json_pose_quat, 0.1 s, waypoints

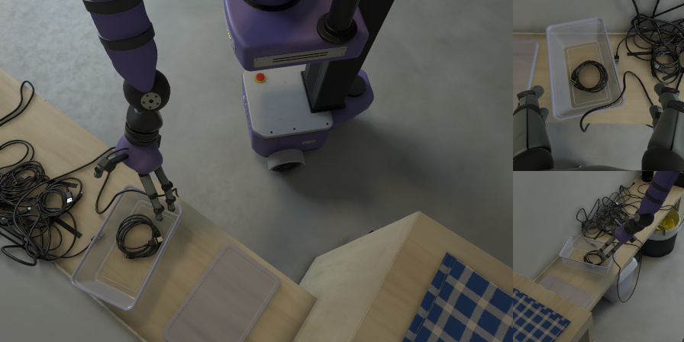R 437 420 127, 39 42 -82, 73 -68 0, 126, tips 18 -85 140, 18 86 139, -18 87 139, -18 -87 139. Camera 213 654 787, -7 -34 -94, -99 17 1
{"arm": {"position": [0.437, 0.420, 0.127], "rotation": [0.121, -0.874, -0.382, -0.276], "gripper": 0.126, "thumb": [0.018, -0.085, 0.140], "index": [0.018, 0.086, 0.139], "middle": [-0.018, 0.087, 0.139], "ring": [-0.018, -0.087, 0.139]}}

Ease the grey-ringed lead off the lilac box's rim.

{"arm": {"position": [0.399, 0.406, 0.119], "rotation": [0.132, -0.865, -0.392, -0.282], "thumb": [0.018, -0.072, 0.147], "index": [0.018, 0.069, 0.147], "middle": [-0.018, 0.068, 0.147], "ring": [-0.018, -0.071, 0.147]}}
